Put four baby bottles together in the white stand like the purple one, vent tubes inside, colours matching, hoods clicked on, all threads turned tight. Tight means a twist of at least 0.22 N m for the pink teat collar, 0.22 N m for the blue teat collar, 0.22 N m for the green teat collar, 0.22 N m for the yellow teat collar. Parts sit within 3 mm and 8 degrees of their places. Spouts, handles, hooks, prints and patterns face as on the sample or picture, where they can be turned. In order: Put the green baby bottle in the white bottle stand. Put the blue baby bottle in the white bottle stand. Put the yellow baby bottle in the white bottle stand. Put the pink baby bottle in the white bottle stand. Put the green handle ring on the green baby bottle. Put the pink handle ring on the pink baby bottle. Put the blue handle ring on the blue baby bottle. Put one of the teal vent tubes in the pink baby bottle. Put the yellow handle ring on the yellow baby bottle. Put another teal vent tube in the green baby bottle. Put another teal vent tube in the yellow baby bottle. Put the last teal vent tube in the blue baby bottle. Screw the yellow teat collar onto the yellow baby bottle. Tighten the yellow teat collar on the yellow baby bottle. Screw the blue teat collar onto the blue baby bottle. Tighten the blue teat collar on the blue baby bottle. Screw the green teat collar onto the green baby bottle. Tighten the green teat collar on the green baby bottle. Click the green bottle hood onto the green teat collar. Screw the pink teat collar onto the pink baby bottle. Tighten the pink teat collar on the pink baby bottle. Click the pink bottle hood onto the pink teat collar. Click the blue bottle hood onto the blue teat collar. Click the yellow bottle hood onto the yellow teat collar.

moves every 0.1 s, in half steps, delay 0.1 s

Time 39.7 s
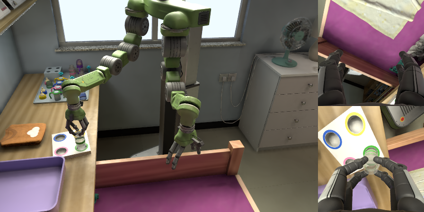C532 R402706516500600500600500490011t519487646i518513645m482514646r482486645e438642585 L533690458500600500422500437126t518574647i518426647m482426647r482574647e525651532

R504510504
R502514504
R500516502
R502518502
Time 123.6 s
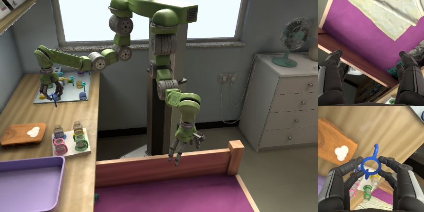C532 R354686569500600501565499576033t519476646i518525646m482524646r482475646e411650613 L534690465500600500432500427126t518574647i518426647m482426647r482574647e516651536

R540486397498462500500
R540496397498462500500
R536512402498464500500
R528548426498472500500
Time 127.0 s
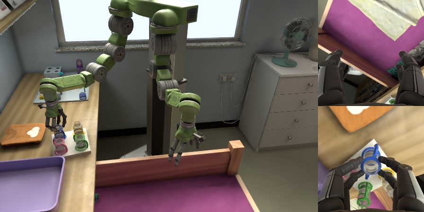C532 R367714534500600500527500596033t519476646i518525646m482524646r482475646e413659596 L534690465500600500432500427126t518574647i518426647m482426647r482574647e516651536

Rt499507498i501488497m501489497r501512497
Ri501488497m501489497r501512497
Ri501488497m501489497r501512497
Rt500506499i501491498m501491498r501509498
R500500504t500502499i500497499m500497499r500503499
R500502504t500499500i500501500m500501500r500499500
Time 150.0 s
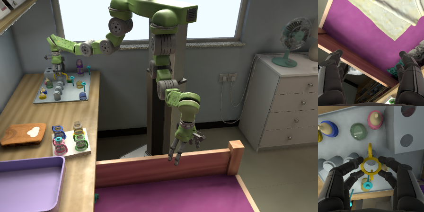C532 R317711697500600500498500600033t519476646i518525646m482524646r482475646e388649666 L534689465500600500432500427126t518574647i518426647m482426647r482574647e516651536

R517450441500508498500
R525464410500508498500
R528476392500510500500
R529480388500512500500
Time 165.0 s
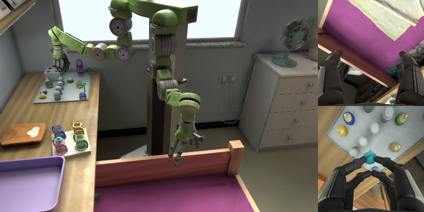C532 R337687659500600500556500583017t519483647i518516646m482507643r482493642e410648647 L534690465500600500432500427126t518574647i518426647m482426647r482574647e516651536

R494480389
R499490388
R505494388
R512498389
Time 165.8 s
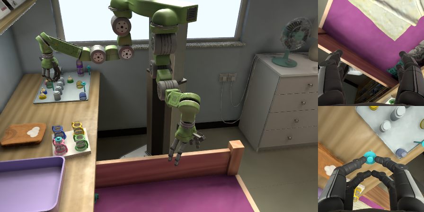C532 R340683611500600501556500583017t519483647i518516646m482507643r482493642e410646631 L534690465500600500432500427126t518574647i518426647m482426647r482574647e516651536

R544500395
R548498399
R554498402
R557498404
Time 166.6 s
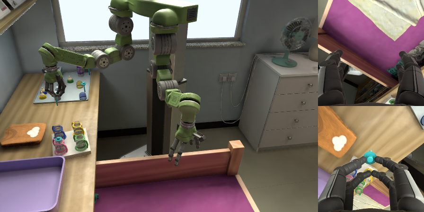C532 R362683568500600501556500583017t519483647i518516646m482507643r482493642e416648615 L534690465500600500432500427126t518574647i518426647m482426647r482574647e516651536

R571500413
R571498413
R571498415
R573498415
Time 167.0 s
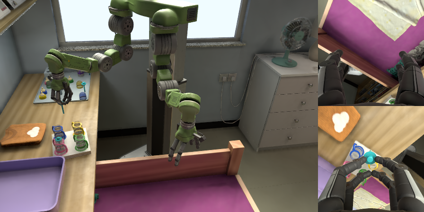C532 R377683549500600501556500583017t519483647i518516646m482507643r482493642e420648606 L534690465500600500432500427126t518574647i518426647m482426647r482574647e516651536

R573498415
R573498415
R570498417
R566500423
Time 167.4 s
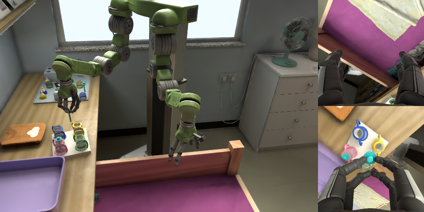C532 R393683530500600501556499583017t519483647i518516646m482507643r482493642e424648595 L534690465500600500432500427126t518574647i518426647m482426647r482574647e516651536

R555510436
R540518453
R524520474
R511516491
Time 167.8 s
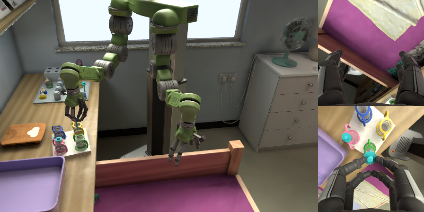C532 R404685516500600501556499583017t519483647i518516646m482507643r482493642e428649584 L534690465500600500432500427126t518574647i518426647m482426647r482574647e516651536

R504510500
hold
hold
hold
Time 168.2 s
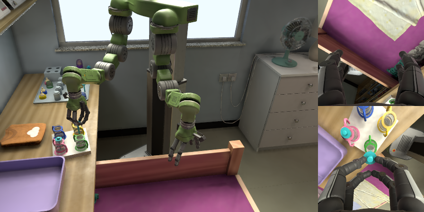C532 R406688513500600500556500583017t519483647i518516646m482507643r482493642e428650583 L534690465500600500432500427126t518574647i518426647m482426647r482574647e516651536

hold
hold
R498498506
hold
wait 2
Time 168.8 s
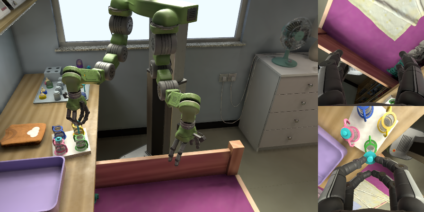C532 R406688514500600500556500583017t519483647i518516646m482507643r482493642e428651584 L534690465500600500432500427126t518574647i518426647m482426647r482574647e516651536

R500504502
R500510502
R502514502
R502520504e502506502
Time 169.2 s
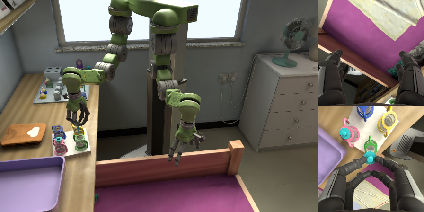C532 R406690514500600500556500583017t519483647i518516646m482507643r482493642e428651584 L534690465500600500432500427126t518574647i518426647m482426647r482574647e516651536

R502536504e504512506
R500552504
R500560504
R500556502
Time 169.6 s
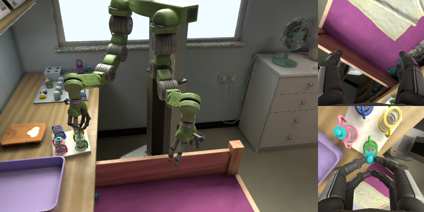C532 R406699514500600500556499583017t519483647i518516646m482507643r482493642e429654585 L534690465500600500432500427126t518574647i518426647m482426647r482574647e516651536

R500542502
R500528504
R500518504
R502512504
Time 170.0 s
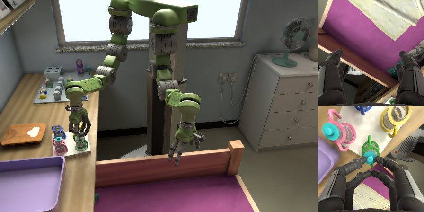C532 R406707514500600500556500583017t519483647i518516646m482507643r482493642e429658586 L534690465500600500432500427126t518574647i518426647m482426647r482574647e516651536

hold
R500500502
R500500502
hold
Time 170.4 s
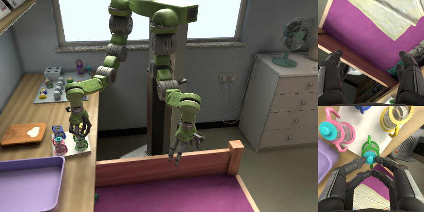C532 R406708514500600500556500583017t519483647i518516646m482507643r482493642e429659586 L534690465500600500432500427126t518574647i518426647m482426647r482574647e516651536

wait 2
Rt500507497i500490496m500501500r500499500
R500502504t500499498i500499498m500509502r500491502
Rt500491500i500509500m500518504r500481504
R500498502t500488501i500513501m500520504r500479504
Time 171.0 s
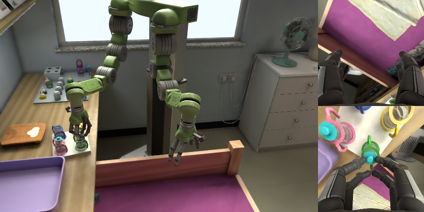C532 R406709514500600500556500583018t519482646i518516646m482511644r482490643e429659587 L534690465500600500432500427126t518574647i518426647m482426647r482574647e516651536

R500488502t500487501i500513501
R500476506t500490501
R495458514t500497500i500503500m500503500
R488446525t500501500
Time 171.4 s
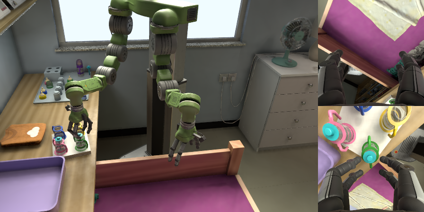C532 R406706514500600500556500583044t519469647i518529646m482528647r482472647e429658587 L534690465500600500432500427126t518574647i518426647m482426647r482574647e516651536

R474456554
R458476583t500502500
R448492598
R444498604
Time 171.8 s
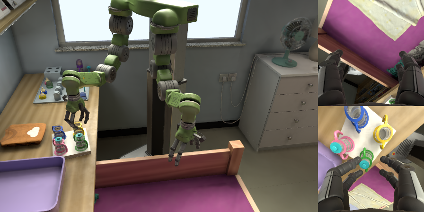C532 R399698527500600499556501583043t519471647i518529646m482529647r482471647e427659593 L534690465500600500432500427126t518574647i518426647m482426647r482574647e516651536

R444500604
R446500604
R446500604
R446502604
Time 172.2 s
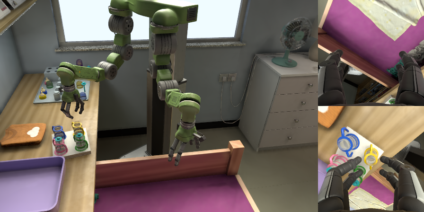C532 R387698548500600499556501583043t519471647i518529646m482529647r482471647e426661608 L534690465500600500432500427126t518574647i518426647m482426647r482574647e516651536

R444504604
R444506604
R446506604
R446506604
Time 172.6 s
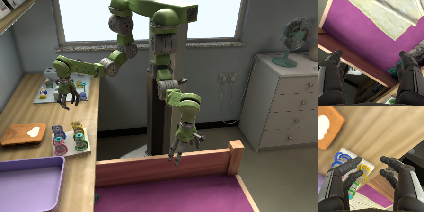C532 R377698567500600499556501583043t519471647i518529646m482529647r482471647e426662620 L534690465500600500432500427126t518574647i518426647m482426647r482574647e516651536

R446508604
R446508604
R448506604
R450506606
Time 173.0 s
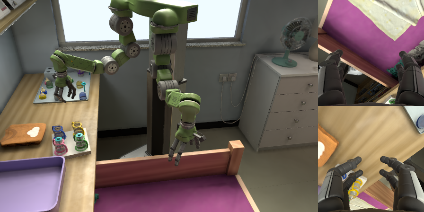C532 R365700588501600499556500583043t519471647i518529646m482529647r482471647e426662628 L534690465500600500432500427126t518574647i518426647m482426647r482574647e516651536

R454506607
R456506607
R462504609
R469504612
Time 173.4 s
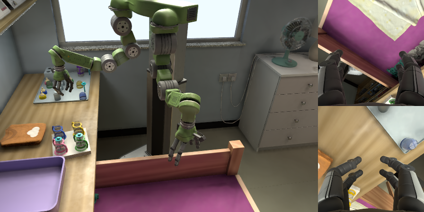C532 R353701613501600499556500583043t519471647i518529646m482529647r482471647e424661634 L534690465500600500432500427126t518574647i518426647m482426647r482574647e516651536

R477506613
R485506613
R493506616
R501506616
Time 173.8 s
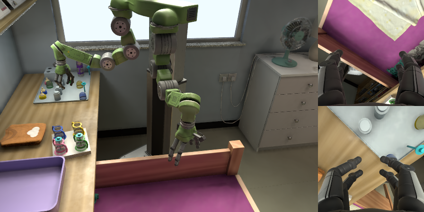C532 R349702637500600499556501583043t519471647i518529646m482529647r482471647e423660639 L534690465500600500432500427126t518574647i518426647m482426647r482574647e516651536

R507506615
R509504615
R513504613
R517506614
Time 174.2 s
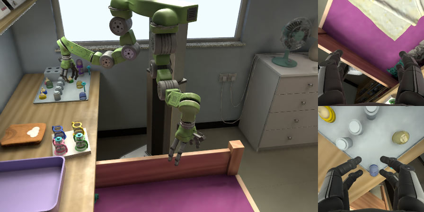C532 R349704659500600499556501583043t519471647i518529646m482529647r482471647e422660645 L534690465500600500432500427126t518574647i518426647m482426647r482574647e516651536

R519506614
R519504614
R521504614
R522504612
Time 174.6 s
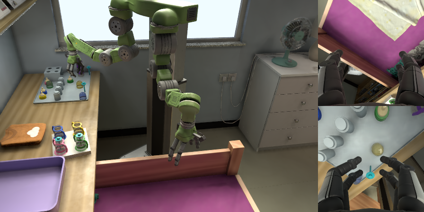C532 R353705686500600499556501583043t519471647i518529646m482529647r482471647e421659652 L534690465500600500432500427126t518574647i518426647m482426647r482574647e516651536

R522506612
R519504614
R519504614
R522504612
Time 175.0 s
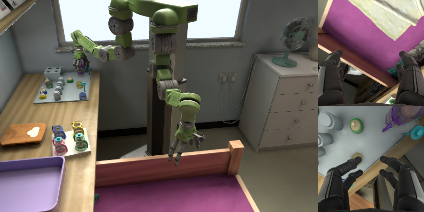C532 R357706710500600499556501583043t519471647i518529646m482529647r482471647e417656662 L534690465500600500432500427126t518574647i518426647m482426647r482574647e516651536

R522506610
R520508604
R515512587
R513516569
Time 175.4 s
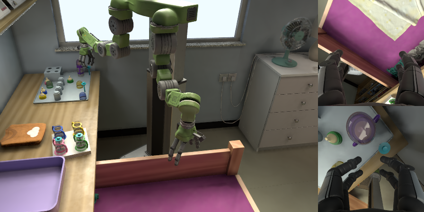C532 R361708731500600499556501583043t519471647i518529646m482529647r482471647e413652676 L534690465500600500432500427126t518574647i518426647m482426647r482574647e516651536

R509516545
R504514524
R501508508
hold
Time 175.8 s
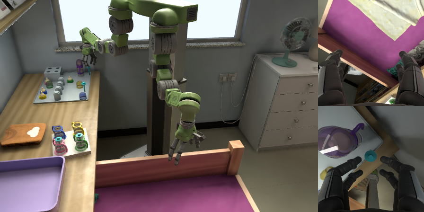C532 R363712742500600499556500583043t519471647i518529646m482529647r482471647e412651683 L534689465500600500432500427126t518574647i518426647m482426647r482574647e516651536

hold
hold
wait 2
R502498498
hold
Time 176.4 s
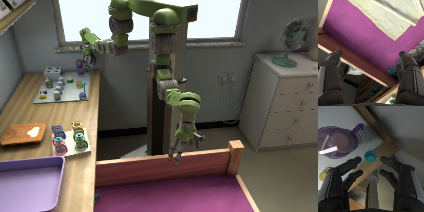C532 R363712742500600500556500583043t519471647i518529646m482529647r482471647e412651683 L534689465500600500432500427126t518574647i518426647m482426647r482574647e516651536

R502500498
hold
hold
hold
R502510498t500506500i500495500m500494500r500506500
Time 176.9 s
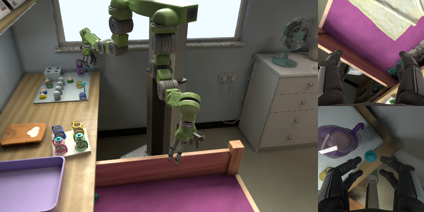C532 R363712742500600500556500583043t519471647i518529646m482529647r482471647e412651682 L534690465500600500432500427126t518574647i518426647m482426647r482574647e516651536

R502522496t500511500i500489500m500488500r500511500
R502522498t500512500i500488500m500488500r500512500
R502510500t500512500i500488500m500487500r500512500
R502502500t500505500i500490500m500494500r500505500
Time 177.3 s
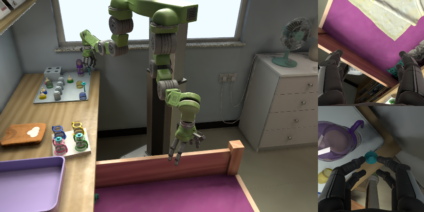C532 R363715741500600500556500583025t519480647i518521647m482520647r482479647e412653682 L534690465500600500432500427126t518574647i518426647m482426647r482574647e516651536

Rt500505500i500495500m500494500r500505500
Rt500503499i500496499m500497499r500503499
Rt500507497i500492496m500493497r500508497
Rt500510496i500486494m500489495r500511495
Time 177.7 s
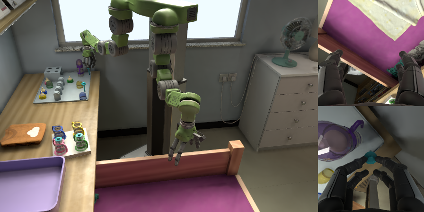C532 R363716741500600500556500583017t519484647i518517648m482512647r482487646e412653682 L534690465500600500432500427126t518574647i518426647m482426647r482574647e516651536

Rt500511495i500485493m500490495r500510495
Ri500485494
Rr500505498
R502494500
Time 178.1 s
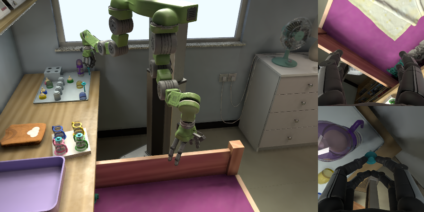C532 R363716741500600500556500583017t519485647i518518647m482506643r482493643e412653682 L534690465500600500432500427126t518574647i518426647m482426647r482574647e516651536

R502488500
R502476500
R500470500
R500470500
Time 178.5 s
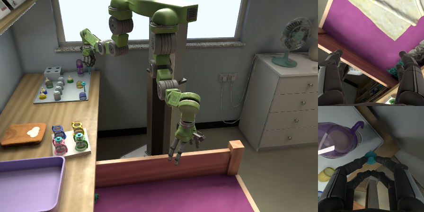C532 R363713741500600500556500583017t519485647i518518647m482506643r482493643e412652682 L534689465500600500432500427126t518574647i518426647m482426647r482574647e516651536

R502474500
hold
R502494498
hold
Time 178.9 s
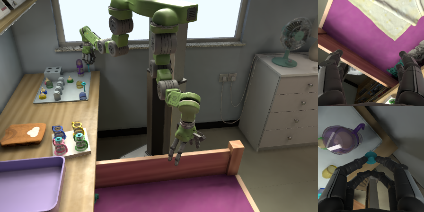C532 R363708741500600500556500583017t519485647i518518647m482506643r482493643e412650682 L534690465500600500432500427126t518574647i518426647m482426647r482574647e516651536

hold
R500490500
R500478498
R498460494
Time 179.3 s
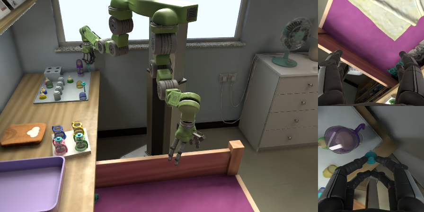C532 R363707741500600500556500583017t519485647i518518647m482506643r482493643e412650682 L534689465500600500432500427126t518574647i518426647m482426647r482574647e516651536

R495448482
R484450453
R474460422
R467470403
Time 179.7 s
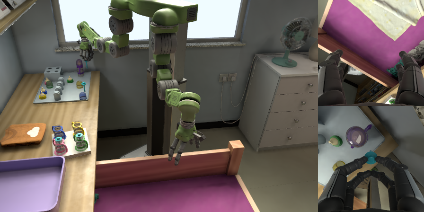C532 R361698734500600500556500583017t519485647i518518647m482506643r482493643e412647679 L534689465500600500432500427126t518574647i518426647m482426647r482574647e516651536

R462478395
R462484393
R462484393
R462484393
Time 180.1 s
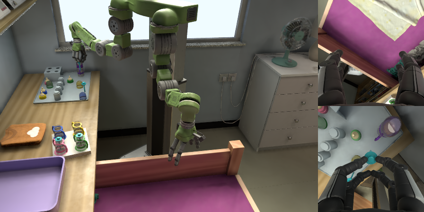C532 R353693712500600501556500583017t519485647i518518647m482506643r482493643e412648668 L534690465500600500432500427126t518574647i518426647m482426647r482574647e516651536

R462482393
R464482393
R466482393
R468484393
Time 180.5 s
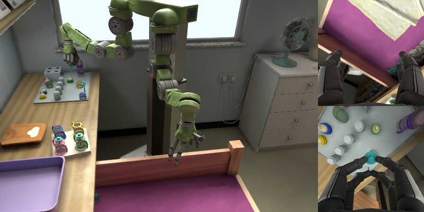C532 R346690692500600501556500583017t519485647i518518647m482506643r482493643e412648658 L534690465500600500432500427126t518574647i518426647m482426647r482574647e516651536

R468484393
R472484394
R476482392
R482482390
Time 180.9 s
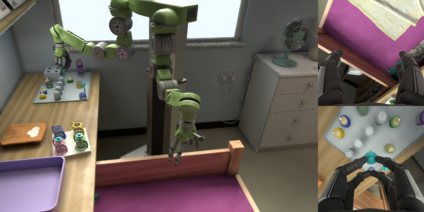C532 R339686668500600501556499583017t519485647i518518647m482506643r482493643e410647650 L534690465500600500432500427126t518574647i518426647m482426647r482574647e516651536

R486484391
R492488389
R497492387
R503496386
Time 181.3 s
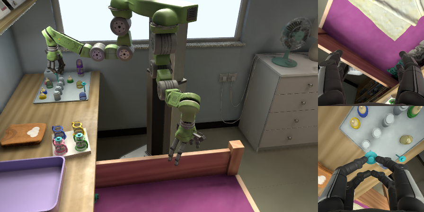C532 R336683644500600500556499583017t519485647i518518647m482506643r482493643e408646642 L534690465500600500432500427126t518574647i518426647m482426647r482574647e516651536

R510498388
R516498389
R522498389
R528498392
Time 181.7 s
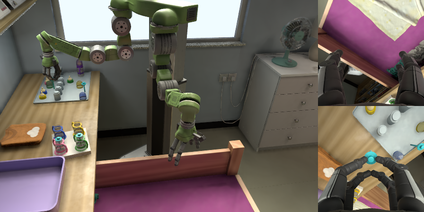C532 R338683617500600500556500583017t519485647i518518647m482506643r482493643e409647633 L534690465500600500432500427126t518574647i518426647m482426647r482574647e516651536

R534498394
R540498395
R546500399
R554500402
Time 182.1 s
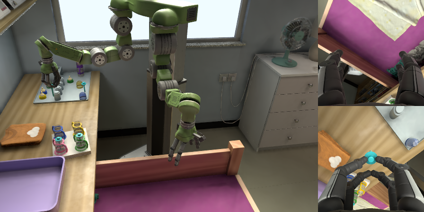C532 R345683597500600501556500583017t519485647i518518647m482506643r482493643e411647625 L534690465500600500432500427126t518574647i518426647m482426647r482574647e516651536

R559500404
R565498409
R569498411
R575498415
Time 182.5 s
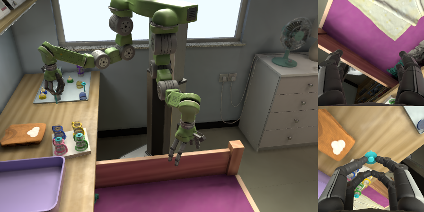C532 R359683573500600501556500583017t519485647i518518647m482506643r482493643e415648618 L534690465500600500432500427126t518574647i518426647m482426647r482574647e516651536

R578500420
R582500424
R584500428
R584498430
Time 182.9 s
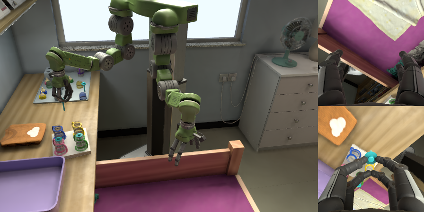C532 R376683556500600500556500583017t519485647i518518647m482506643r482493643e421648612 L534690465500600500432500427126t518574647i518426647m482426647r482574647e516651536

R581500436
R566510449
R549520464
R530522478
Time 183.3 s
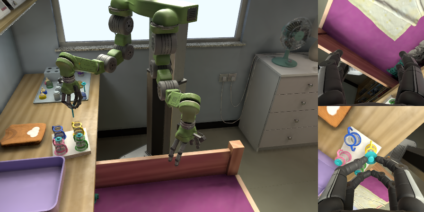C532 R392685543500600500556500583017t519485647i518518647m482506643r482493643e427649606 L534690465500600500432500427126t518574647i518426647m482426647r482574647e516651536

R515518491
R504508500
R502502504
Re505458510
